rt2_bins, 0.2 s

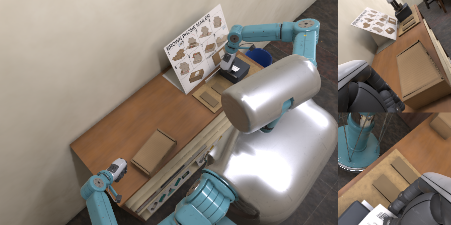R 368 -429 123, -1 -42 -91, 4 91 -42, 0, tips 15 41 123, 21 51 125, 4 53 124. L 391 312 139, 3 -9 -100, -33 94 -9, 0, tips 21 -44 80, 17 -48 125, 7 -43 74. Base. Camera 1 367 1223, 35 -32 -88, -75 -66 -6

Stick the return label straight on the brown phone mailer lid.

0 128 125 135 128 128 128 255 128 128 128 128 128 128 128 128 128 128 128 128 128 128 128 255 128 128 128 128 128 128 128 128 128 128 128 128
